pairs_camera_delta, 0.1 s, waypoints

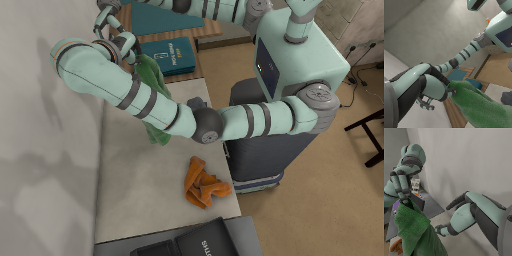R -213 -237 591, 53 81 22, -71 58 -40, 29, tips 12 11 105, 13 68 106, 5 36 62. L -137 -182 528, 13 10 99, -17 98 -8, 0, tips 14 -32 103, 14 -45 104, 6 -38 53. Base. Camera 1648, -5 -51 -86

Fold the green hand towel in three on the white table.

R: position x=+0 y=+0 z=+1 rotation rx=+0.4 ry=+0.1 rz=+0.6 grip=+1 thumb thumb_x=+0 thumb_y=+0 thumb_z=+0 index index_x=+0 index_y=+1 index_z=-1 middle middle_x=+0 middle_y=+0 middle_z=+0 | L: position x=+0 y=+0 z=-1 rotation rx=-0.1 ry=-0.1 rz=+0.1 grip=+1 thumb thumb_x=+0 thumb_y=-10 thumb_z=-4 index index_x=+2 index_y=+10 index_z=-4 | base forward=+0 left=+0 turn_left=+0.0
